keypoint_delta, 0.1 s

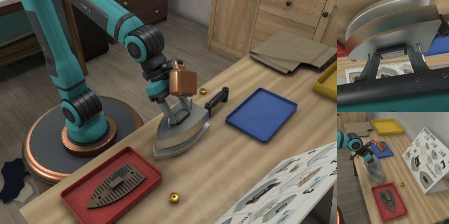R 28 577 623, 42 84 -34, 63 0 78, 59. Camera 668, -1 68 74, 100 1 0

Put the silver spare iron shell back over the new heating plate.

R500525500507500510491500490
